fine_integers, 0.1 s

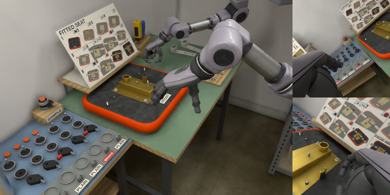R 390 -330 136, 7 27 -96, 92 -40 -4, 8, tips 16 30 108, 22 63 110, 5 44 74, -11 40 66, -27 38 59. L 475 325 399, 6 6 -100, -74 67 0, 96, tips 15 12 123, 26 -105 124, 5 -106 125, -16 -106 122, -40 -102 103. Base. Camera 681 890 893, -16 -77 -62, -97 22 -3
38975,-32955,13556,-24587,-16045,-3128,777,1573,3042,10807,2231,6270,10964,500,4369,7431,-1130,4002,6590,-2704,3755,5901,47486,32463,39899,-12461,27971,532,9600,1507,1205,12307,2592,-10547,12442,500,-10625,12529,-1612,-10634,12168,-3973,-10206,10316,0,0,0

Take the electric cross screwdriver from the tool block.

39005,-35879,14648,-25243,-15798,-2709,791,1591,3084,10812,2239,6263,10968,500,4371,7385,-1134,4004,6532,-2702,3754,5870,47488,32463,39902,-12459,27967,548,9600,1500,1194,12310,2591,-10540,12445,500,-10616,12531,-1612,-10632,12169,-3972,-10201,10319,-19,-15,1
